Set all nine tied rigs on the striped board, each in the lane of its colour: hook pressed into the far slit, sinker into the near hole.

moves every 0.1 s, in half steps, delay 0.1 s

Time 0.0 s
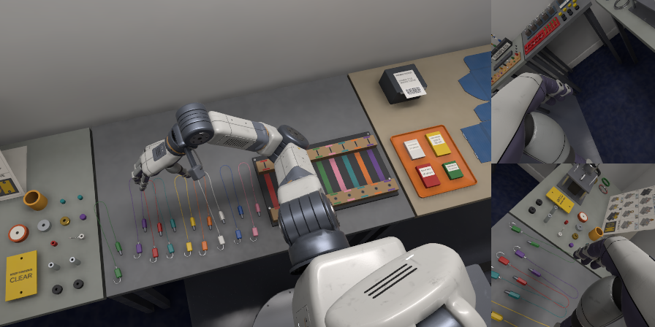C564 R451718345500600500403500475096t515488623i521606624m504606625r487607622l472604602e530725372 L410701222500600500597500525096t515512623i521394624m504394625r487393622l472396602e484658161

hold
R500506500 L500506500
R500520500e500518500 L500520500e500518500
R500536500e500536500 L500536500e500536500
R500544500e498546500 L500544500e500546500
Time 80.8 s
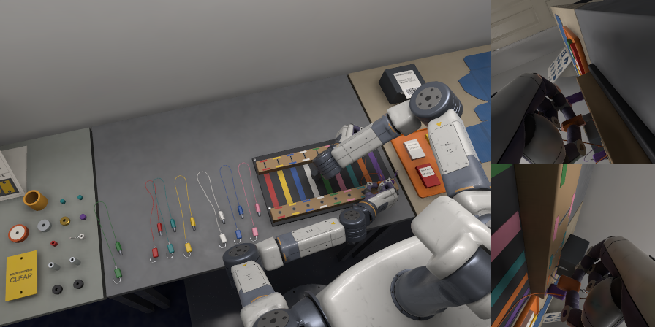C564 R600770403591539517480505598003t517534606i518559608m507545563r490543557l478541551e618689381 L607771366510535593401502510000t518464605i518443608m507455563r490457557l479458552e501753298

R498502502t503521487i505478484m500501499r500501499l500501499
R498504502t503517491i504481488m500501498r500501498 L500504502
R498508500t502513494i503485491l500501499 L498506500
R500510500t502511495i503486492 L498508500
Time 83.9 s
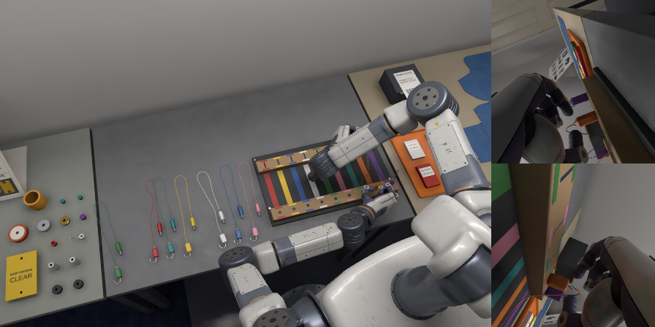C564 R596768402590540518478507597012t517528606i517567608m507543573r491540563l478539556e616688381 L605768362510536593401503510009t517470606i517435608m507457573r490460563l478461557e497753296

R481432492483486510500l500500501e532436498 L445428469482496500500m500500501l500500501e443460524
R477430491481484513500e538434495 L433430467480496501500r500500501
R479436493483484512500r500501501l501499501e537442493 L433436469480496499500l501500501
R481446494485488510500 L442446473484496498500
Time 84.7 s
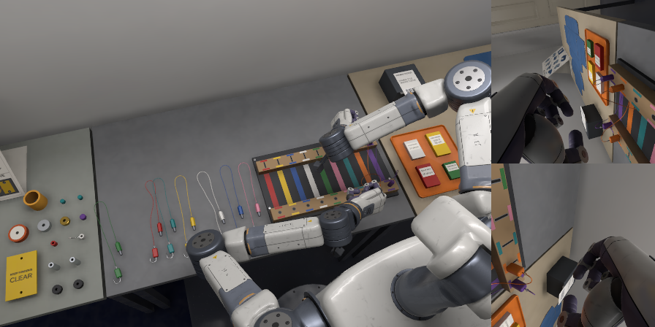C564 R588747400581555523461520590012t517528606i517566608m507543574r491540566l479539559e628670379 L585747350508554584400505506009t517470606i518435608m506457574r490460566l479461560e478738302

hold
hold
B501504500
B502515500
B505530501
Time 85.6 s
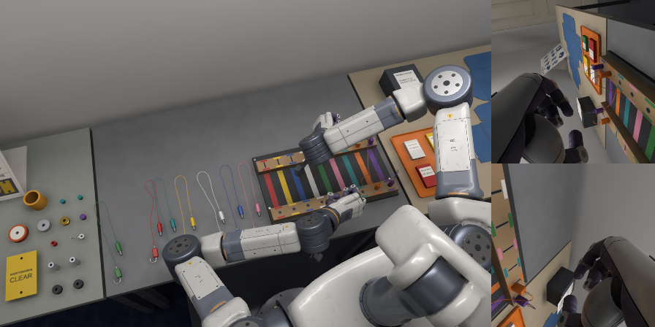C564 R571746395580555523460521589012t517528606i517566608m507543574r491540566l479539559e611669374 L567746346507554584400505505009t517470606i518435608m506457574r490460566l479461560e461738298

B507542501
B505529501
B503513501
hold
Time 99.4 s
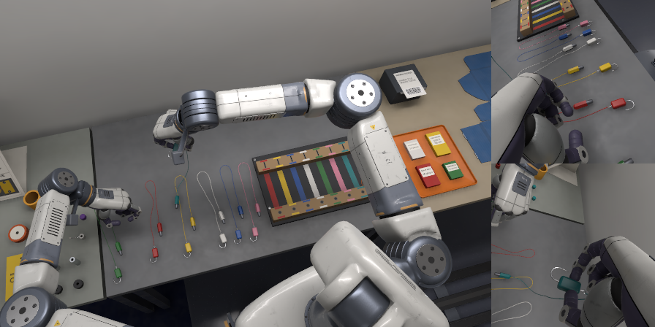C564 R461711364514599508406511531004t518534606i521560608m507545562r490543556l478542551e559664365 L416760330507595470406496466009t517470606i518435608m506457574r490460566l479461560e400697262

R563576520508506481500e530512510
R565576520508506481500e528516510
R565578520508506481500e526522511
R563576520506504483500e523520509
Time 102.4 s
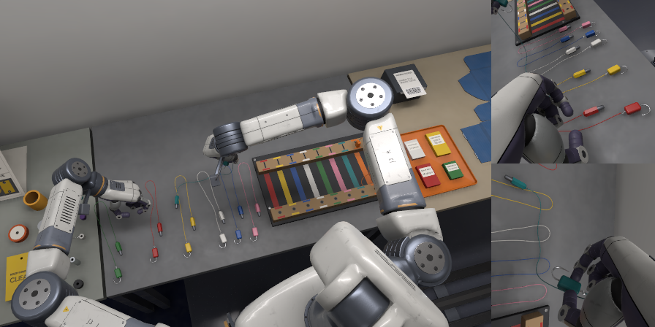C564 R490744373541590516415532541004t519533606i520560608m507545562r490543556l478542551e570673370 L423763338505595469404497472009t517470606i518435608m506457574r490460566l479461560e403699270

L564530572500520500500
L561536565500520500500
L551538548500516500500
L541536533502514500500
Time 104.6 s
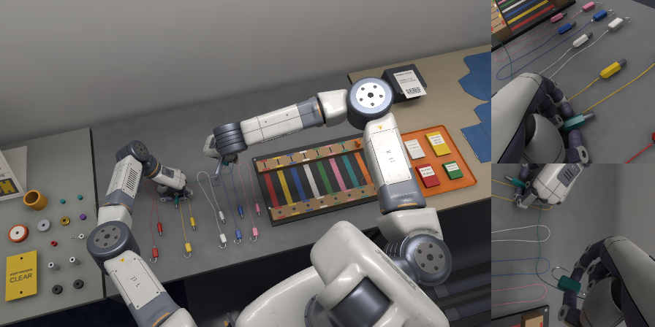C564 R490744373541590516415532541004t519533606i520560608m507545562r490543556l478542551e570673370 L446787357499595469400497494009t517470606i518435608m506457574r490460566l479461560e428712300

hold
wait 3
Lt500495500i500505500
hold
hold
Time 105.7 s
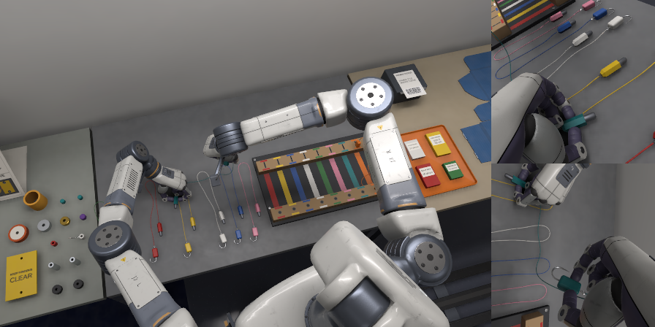C564 R490744373541590516415532541004t519533606i520560608m507545562r490543556l478542551e570673370 L446787357499595469400497494002t517467607i518442608m506457574r490460566l479461560e428713300

Lt501493497i501506497m500500497
Lt501496498i501504498m500500497r500500497l501500497
Lt500498499i500502499m500500497r500500497
Lm500500497r500500497l500500498
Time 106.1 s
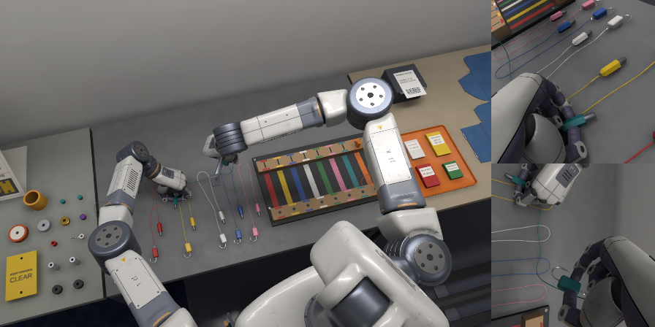C564 R490744373541590516415532541004t519533606i520560608m507545562r490543556l478542551e570673370 L446787357499595469400497494001t518466606i519443607m507457571r490460563l479461557e428713300

Lm500500497l500500498
Lm500500497r500499498l500499498
L500496500
L500490500
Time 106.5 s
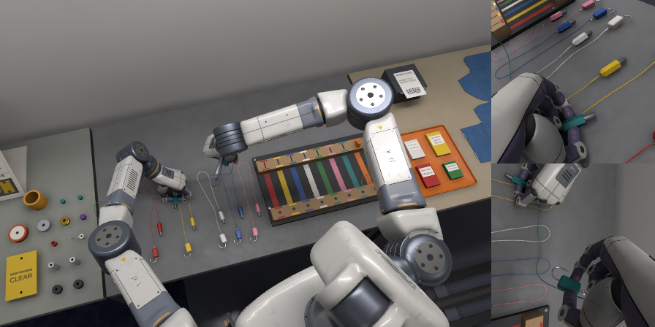C564 R490744373541590516415532541004t519533606i520560608m507545562r490543556l478542551e570673370 L446787357499595469400497494001t518466606i518442607m507457567r490460560l479460554e428713300

L500476500
L502462498
L503440492502500500500
L506426485504500499500
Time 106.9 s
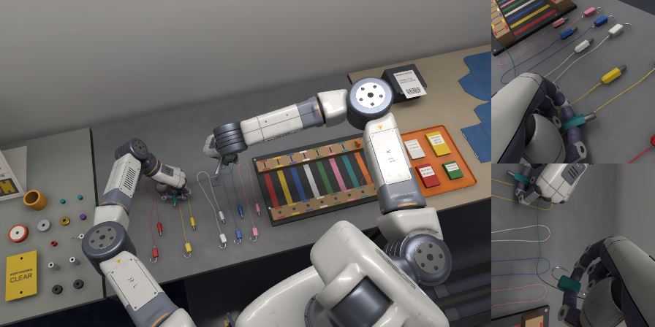C564 R490744373541590515415532541004t519533606i520560608m507545562r490543556l478542551e570673370 L446782357498595469400497494001t518466606i518442607m507457567r490459560l479460554e426711299

L513414474508500499500e441452451
L521414459512502498500m500499500r500499500e438454442
L529416446514502498500e438458430
L534422437514502498500t501497499i501504499r500499499l500500499e444462425
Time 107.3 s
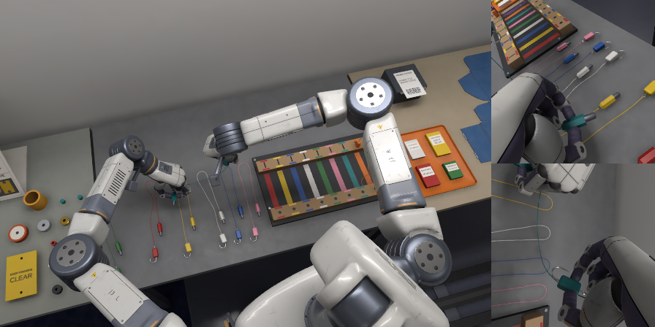C564 R490744373541590515415532541004t519533606i520560608m507545562r490543556l478542551e570673370 L449765351498597475400497495002t518466606i518442607m507456566r490459560l479460554e415702289

L538422434516500498500t501496498m500500499e449462422
L538428434516500498500t501495498i501505498m500500498r499499498l500499498
L535436441514502498500m500500497r499499498
L528448450510502499500t500494497i500505497m500499498r500499498l500499498
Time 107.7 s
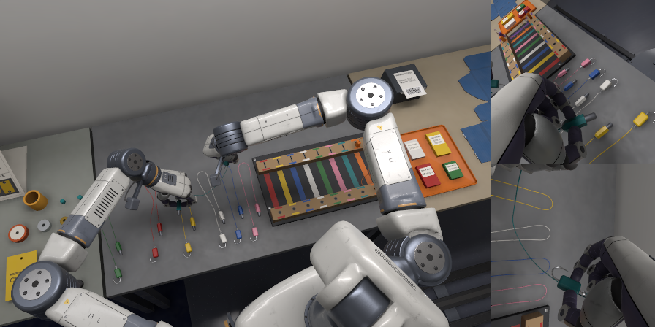C564 R490744373541590515415532541004t519533606i520560608m507545562r490543556l478542551e570673370 L457750338499599487400498495002t518466606i519443608m507456565r490458558l478459553e404695274

L520462465506500499500t500495498r500499498
L512478480504500497500t500496498i501504498
L507490491t500498499i500502499
Lm500501501r500501501l501501501
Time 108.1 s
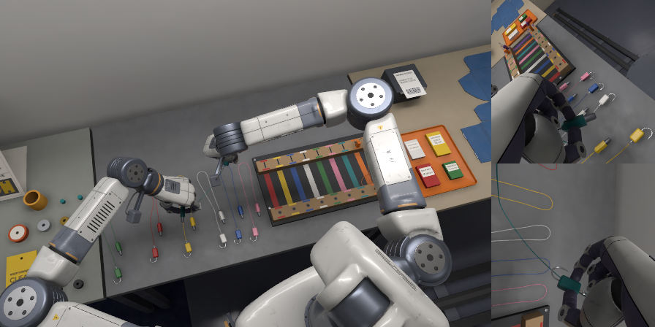C564 R490744373541590515415532541004t519533606i520560608m507545562r490543556l478542551e570673370 L460743332499600491400499496002t517466606i519443607m507455563r490457556l478458551e401692266

Lm500501502r500501502l501501502
Lm500501503r500501502
hold
hold
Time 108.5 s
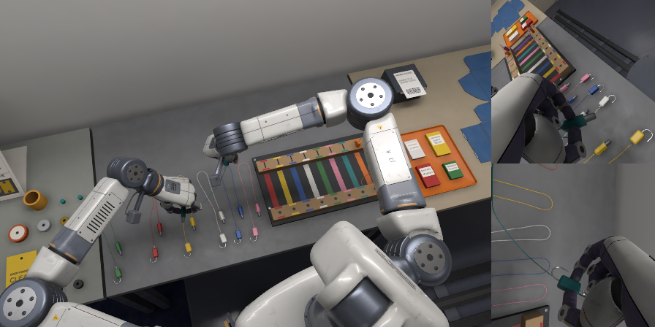C564 R490744373541590516415532541004t519533606i520560608m507545562r490543556l478542551e570673370 L461743332500600491400499496002t517466606i518442608m507456566r490458558l479459553e401692266

hold
B499499495
B499495481
B499490463
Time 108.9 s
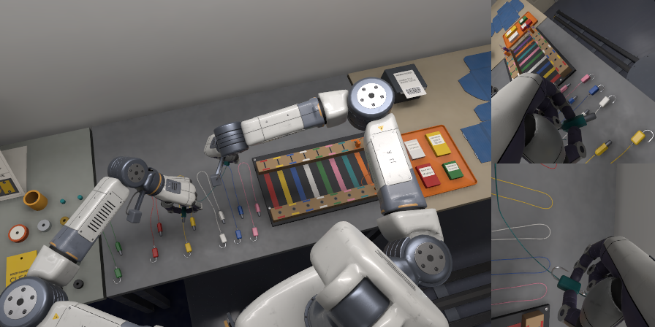C564 R491744373542590515415532542004t520533606i520560608m507545562r490543556l478542551e571673369 L462743333500600491400500497002t517466606i518442608m507456566r490458558l479459553e401692266

B498487451
B498487450
L502500500500500502500 B499489459
L496500497 B500494476
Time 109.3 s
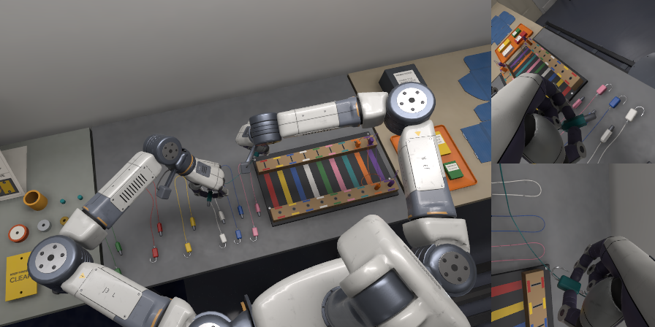C564 R515745381543590509422532553004t520533606i520560608m507545562r490543556l478542551e591673366 L480743345498600491401499511002t517466606i518442608m507456566r490458558l479459553e410692286

hold
hold
hold
hold
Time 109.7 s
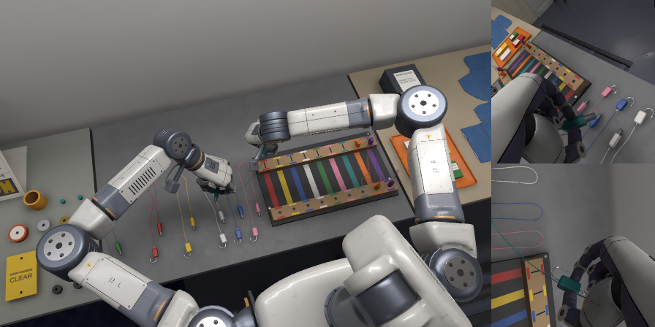C564 R518744381543590508423532555004t520533606i520560608m507545562r490543556l478542551e598673364 L482743346498600491401499513002t517466606i518442608m507456566r490458558l479459553e413692292

hold
hold
hold
hold
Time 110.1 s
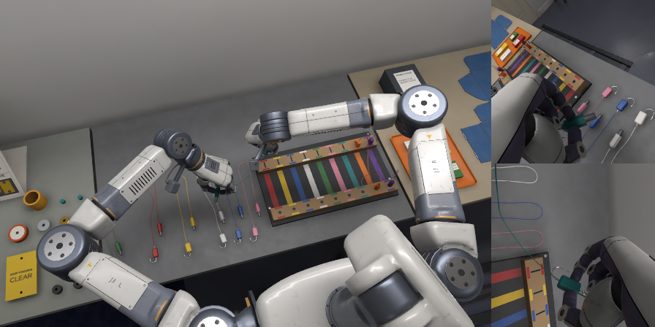C564 R519744382543590508423532555004t520533606i520560608m507545562r490543556l478542551e597673364 L483743346498600491401499513002t517466606i518442608m507456566r490458558l479459553e413692292

hold
hold
R512500502502502500500 L508500497504500499500
R525500507504504497500t502510496i501489493 L517500494506500499500
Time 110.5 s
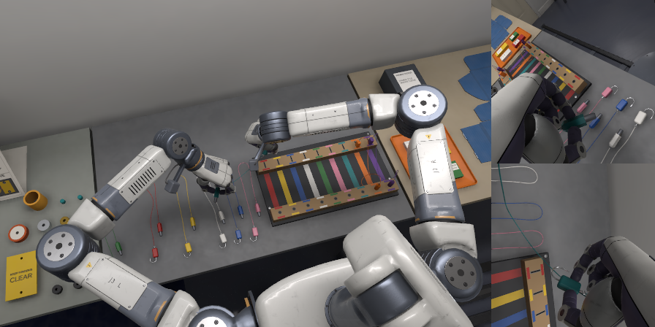C564 R519744382543590508423532555004t520533606i520560608m507545562r490543556l478542551e597673364 L483743346498600492401499513002t517466606i518442608m507456566r490458558l479459553e413692292

R548500512507506493500t502508497i501490494 L535500489512500498500
R569502517511508490500i500491495 L551500487518500498500
R588502523515510490500t501507497i500492495 L564502483524498497500
R596502526519512487500t501506498e557484490 L574502478528498496500
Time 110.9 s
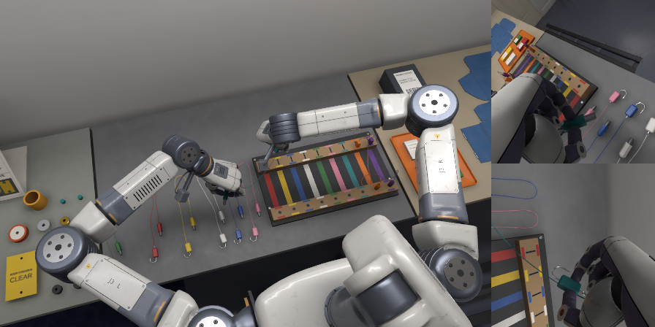C564 R530745384548587511427532561004t520533606i518559608m507545562r490543556l478542551e603672364 L491743344499600501401499513002t517466606i518442608m507456566r490458558l479459553e413692291

R598504525519514487500t500506498i501493496e555484489 L580502477528500496500
R594506524518514485500e551490489 L582502477528500496500r500500501l500500501
R588510525518514485500i501494496e547498490 L582504477529500494500
R586514523518514485500e539502491 L585504475529500494500
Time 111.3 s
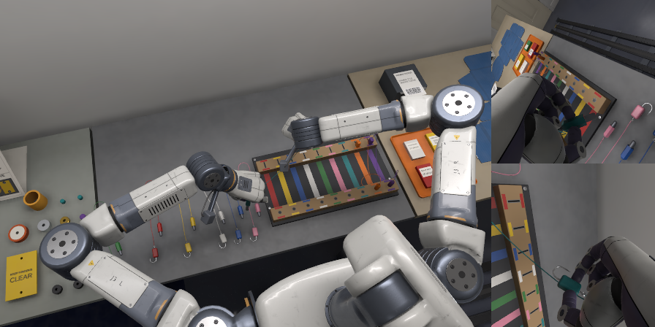C564 R549745390557581517436530571004t520533607i518559608m507545562r490543556l478542551e615669362 L507744341501598521401498512002t517466606i518442608m507456566r490458559l479459553e414693293

R579516520518512485500e533504492 L587504474528500496500
R571518519518512485500t500505498e523502493 L588504476528498496500
R567520519518514485500i501494497 L590506476529500494500
R561518518518514485500 L590504480529500494500
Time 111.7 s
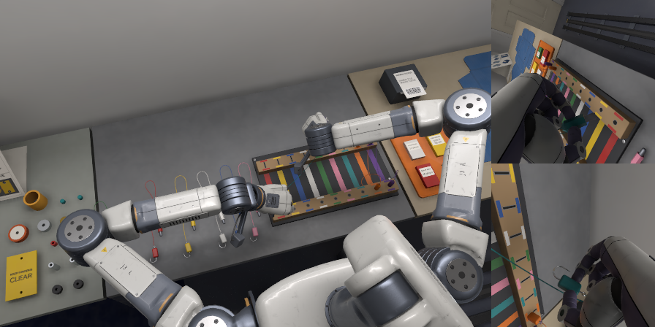C564 R565748394566572521446526580004t519533606i518560607m507545562r490543556l478542551e622670360 L524745336503592539401499511002t517466606i518442608m507456566r490458559l478459554e419695301

R556516515518514485500 L591504490530500496500
R552516513519512487500 L591506502530498496500
R548516514519514487500 L591508516529498494500
R542516513518514485500 L589510531529498494500i501504498
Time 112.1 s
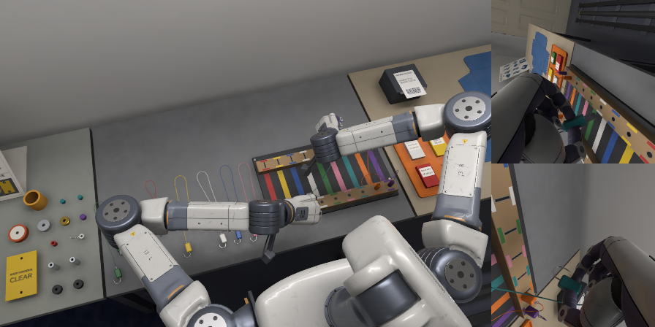C564 R577751397574563523456519588004t519533606i518560607m507545562r490543556l478542551e624673360 L543745336506582557401500511002t517466606i518442608m507456566r490458559l478459554e432706313

R532516510518514485500 L588512541530500496500t501497499m500500499r500500499l500500499
R527520506518512485500e475516509 L589512545530500496500t501496499i501505498m500499498r500499498e589542533
R521520505519512487500 L589512547530500496500t501495498i501505497l500499498e586536527
R515522504519512487500 L591514548530500496500i501505497m500499498r500499498
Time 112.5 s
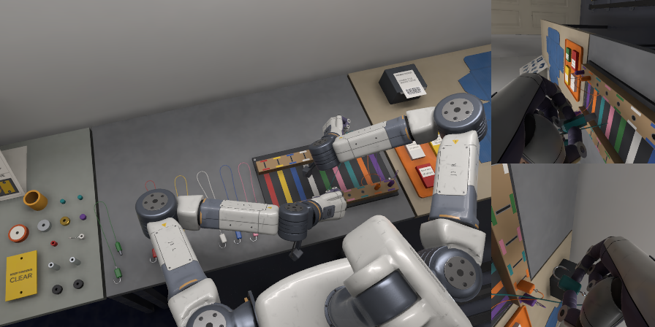C564 R584754399582553523466512593004t519533606i518560608m507545562r490543556l478542551e621676361 L561747344508569572401501510002t518466606i519443607m507456565r490458558l478459553e450717321

R513522504516514486500 L593516548530500496500t501494497i501506497
R511522505517512488500 L591516550530500496500
R510526503515510490500 L587520549530500496500m500500499l500500499
R510530503511508492500 L581524546530500496500e577550486
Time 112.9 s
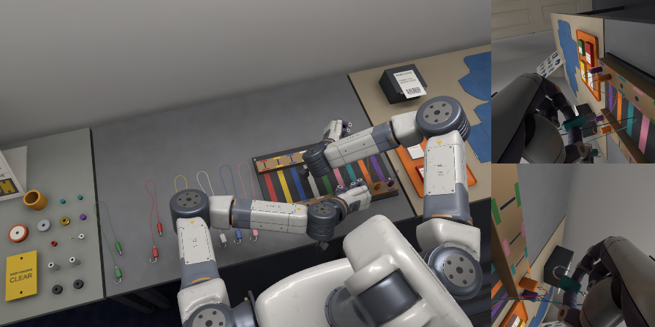C564 R587758400588543522475503597004t519533606i518560608m507545562r490543556l478542551e615682363 L580749354509553584401502510002t518466606i519443607m507455564r490457557l478458552e468725324

R506532501 L568528537528500498500e564566467
R504532501502502498500 L555528531524500499500e554574454
R502528500 L535524524518500498500e537560457
R500520500 L520518515512500498500e522540469
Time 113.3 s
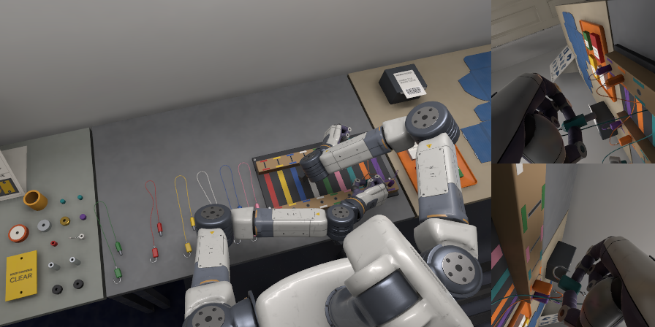C564 R588765400590539520478500598004t519533606i518560608m507545562r490543556l478542551e611687364 L594753361510538592401502510002t518466606i519443607m507455563r490457556l478458551e482736319

R498512500 L507510509t500495498i501505498r500500499e510520483
Lt500497499i500503499
Lm500501502r500500501l501500501
L500502500m500501503r500501502l501501502
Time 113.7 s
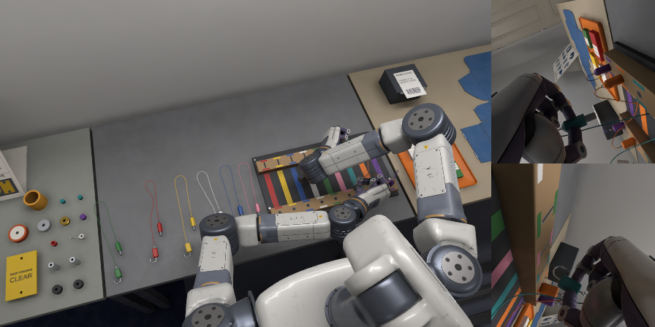C564 R588767400590539521478500597004t519533606i518560608m507545562r490543556l478542551e610689364 L595755363510534594401502510002t518466606i518443608m507455563r490457556l478458551e485742315

Lt500497499r500501503
Lm500500502l501501502
hold
hold
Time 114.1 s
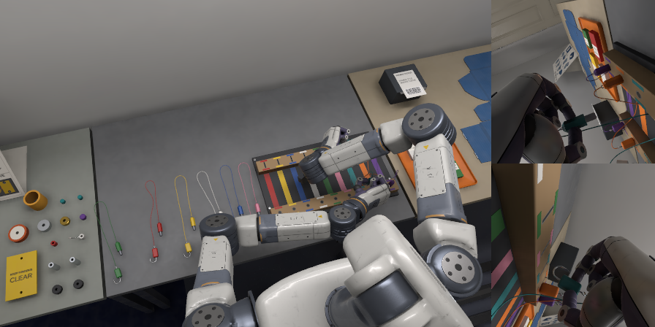C564 R588767400590539521478500597004t519533606i518560608m507545562r490543556l478542551e610689364 L595755363510534593401502510002t518466607i518443608m507456566r490458559l479460553e485742315

Rt499505498
L500502500
R502502500498500498500 L500508500
R502504500496498499500 L500518500500500498500
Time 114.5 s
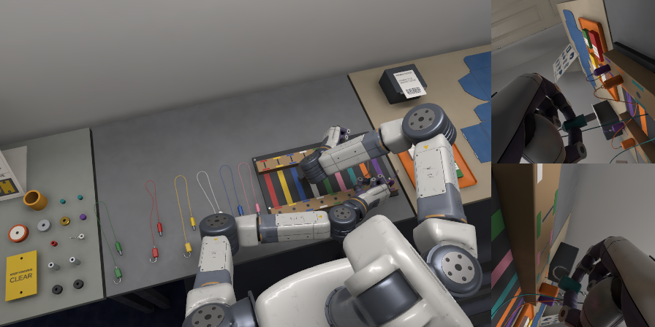C564 R588767400590539520478500597005t518533606i518560608m507545562r490543556l478542551e610689364 L595755363510534593401502510002t518467607i518443608m507456566r490458559l479460554e485742315

R502506502492498497500 L502532502
R502508502488496498500 L502542502499500496500e506534467
R500508502485496496500 L504546501499500496500e508544455
R500508500488496498500 L502546500499500496500
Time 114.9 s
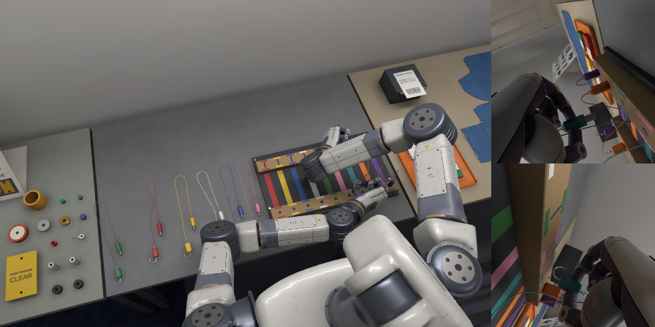C564 R589768401590539520476507597005t518533606i518560608m507545562r490543556l478542551e611689364 L596762363511534593401504510002t518467607i518443608m507456566r490458559l479460554e485745311

R500508500490498497500 L502540500
R500508500494498499500 L500532500
R500508500 L500522500
R500506500 L500516500
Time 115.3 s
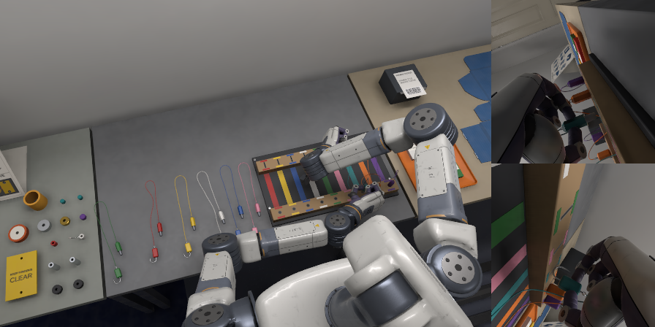C564 R589770401590539519474513596005t518533606i518560608m507545562r490543556l478542551e611689364 L596769363511534593401505510002t518467607i518443608m507456566r490458559l479460554e486751305

R500504500 L500510500
hold
L500504502
R500502500
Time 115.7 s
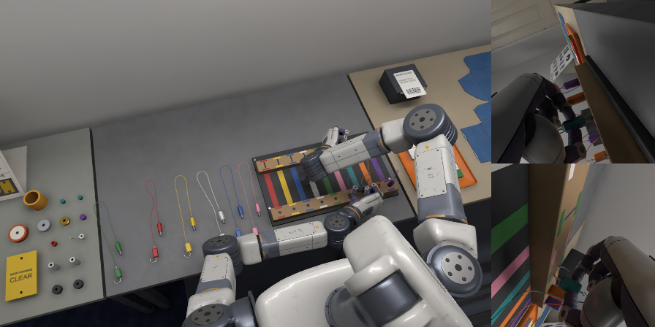C564 R589770401590539519474513596005t518533606i518560608m507545562r490543556l478542551e611690364 L596771363511534593401505510002t517466607i518443608m507456566r490458559l479460554e487752304

hold
Lt501496498
Lt501495498i501504498
Lm500500498r499500498l500499499
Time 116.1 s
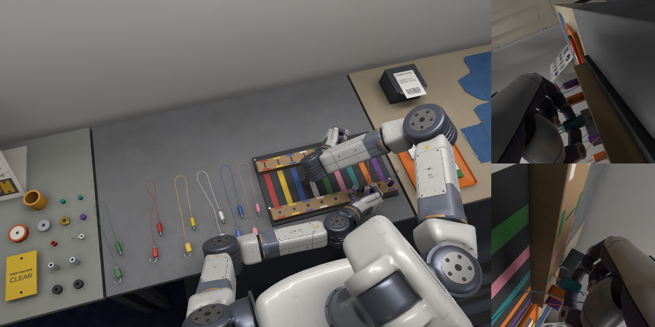C564 R588770401590539519474513596005t518533606i518560608m507545562r490543556l478542551e611690364 L596771363511534593401505510002t517466607i518443608m507456566r490458559l479460554e487752304

Lt501494497i501505497r499499498
Lm500499498r500499498l500499498
Lt501493497i501506497m500499498r500499498
L500500500t501496498i501504498
L500498500t501497499i501502499m500500501r500501500
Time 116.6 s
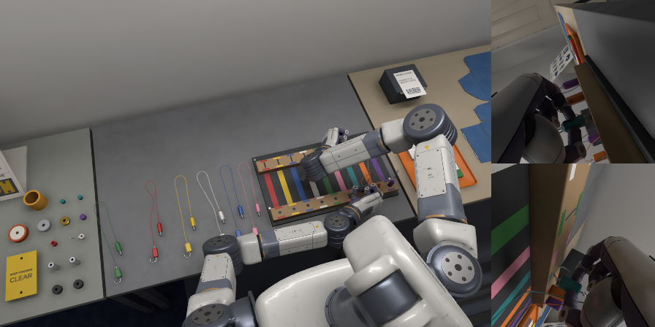C564 R588770401590539519474513596005t518533606i518560608m507545562r490543556l478542551e611690364 L596771363511534593401505510002t517466606i519443607m507455563r490457557l478459551e487752304

R500498500 L500490500i500502499m500501502r500501502l500500501
R500496500 L500480500m500501502l500501502
R500492500 L500466500i500503499m500501502r500500502
R500490500 L500452500
